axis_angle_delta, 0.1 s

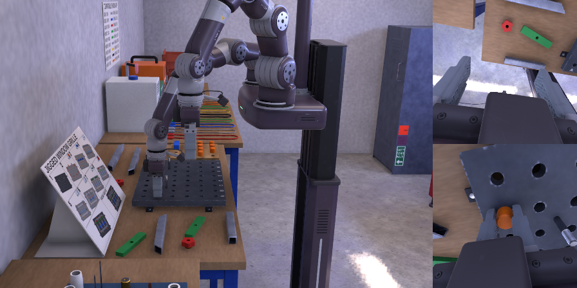R 438 136 51, 0 0 -100, 0 -100 0, 23. L 322 434 301, 0 0 -100, 0 -100 0, 94. Base. Camera 310 1671 692, -4 -96 -29, -100 4 2

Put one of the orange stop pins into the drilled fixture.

right position: 0.0 0.0 -0.1; rotation: -0.66 -0.75 0.10 0.1; gripper: 0.0
left position: 0.0 0.0 0.0; rotation: 0.75 -0.66 0.04 0.1
base: 0.0 0.0 0.0
